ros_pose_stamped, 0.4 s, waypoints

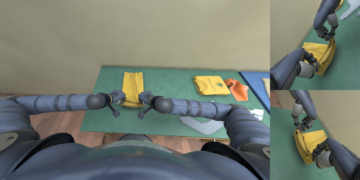R 361 -32 921, 6 4 -100, 82 57 7, 0, tips 16 48 120, 21 55 125, 4 56 125, -12 52 122, -27 53 109. L 361 104 921, 5 -4 -100, -81 58 -6, 0, tips 17 -45 122, 22 -58 125, 4 -57 125, -13 -54 122, -28 -55 109. Base. Head 3 58. Camera 119 4 1469, 53 3 -85, 5 -100 0
right_pose: {position: {x: 0.3606, y: -0.0320, z: 0.9212}, orientation: {x: 0.464, y: 0.885, z: 0.029, w: 0.016}}
right_gripper: {position: 0.0000}
right_thumb: {thumb_x: 0.0157, thumb_y: 0.0477, thumb_z: 0.1203}
right_index: {index_x: 0.0211, index_y: 0.0549, index_z: 0.1246}
right_middle: {middle_x: 0.0044, middle_y: 0.0563, middle_z: 0.1247}
right_ring: {ring_x: -0.0124, ring_y: 0.0517, ring_z: 0.1216}
right_little: {little_x: -0.0271, little_y: 0.0534, little_z: 0.1094}
left_pose: {position: {x: 0.3612, y: 0.1036, z: 0.9212}, orientation: {x: -0.459, y: 0.888, z: -0.029, w: 0.014}}
left_gripper: {position: 0.0000}
left_thumb: {thumb_x: 0.0170, thumb_y: -0.0447, thumb_z: 0.1215}
left_index: {index_x: 0.0217, index_y: -0.0585, index_z: 0.1251}
left_middle: {middle_x: 0.0040, middle_y: -0.0568, middle_z: 0.1247}
left_ring: {ring_x: -0.0130, ring_y: -0.0538, ring_z: 0.1219}
left_little: {little_x: -0.0279, little_y: -0.0554, little_z: 0.1092}
base: {forward: 0.0000, left: 0.0000, turn_left: 0.000}
head: {pan: 0.052, tilt: 1.014}

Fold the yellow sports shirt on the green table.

right_pose: {position: {x: 0.4213, y: -0.0293, z: 0.9385}, orientation: {x: 0.464, y: 0.885, z: 0.035, w: 0.017}}
right_thumb: {thumb_x: 0.0167, thumb_y: 0.0567, thumb_z: 0.1161}
right_index: {index_x: 0.0204, index_y: 0.0459, index_z: 0.1210}
right_middle: {middle_x: 0.0043, middle_y: 0.0521, middle_z: 0.1229}
right_ring: {ring_x: -0.0124, ring_y: 0.0516, ring_z: 0.1217}
right_little: {little_x: -0.0270, little_y: 0.0539, little_z: 0.1094}
left_pose: {position: {x: 0.4223, y: 0.1057, z: 0.9386}, orientation: {x: -0.459, y: 0.887, z: -0.035, w: 0.016}}
left_thumb: {thumb_x: 0.0177, thumb_y: -0.0567, thumb_z: 0.1164}
left_index: {index_x: 0.0205, index_y: -0.0480, index_z: 0.1213}
left_middle: {middle_x: 0.0043, middle_y: -0.0526, middle_z: 0.1229}
left_ring: {ring_x: -0.0130, ring_y: -0.0530, ring_z: 0.1219}
left_little: {little_x: -0.0279, little_y: -0.0548, little_z: 0.1092}
base: {forward: 0.0001, left: 0.0000, turn_left: -0.001}
head: {pan: 0.049, tilt: 1.014}
